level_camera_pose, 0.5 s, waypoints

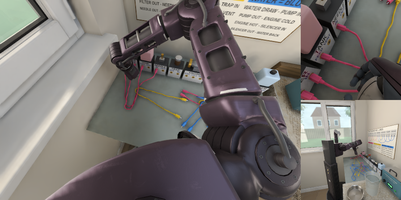R -113 448 414, -44 69 58, 71 66 -24, 7, tips 14 25 90, 15 54 91, 6 37 60, -8 34 52, -19 34 48. Base. Head -19 62. Camera 521, 0 88 47, 100 0 0
R472612354456569558571566476007t500500500i500500500m500500500r500500500l500500500 B500500500 E500500

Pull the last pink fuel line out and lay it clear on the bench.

R472612352456569558571566475007i500499500m500499502r500500503l500500502 E501500
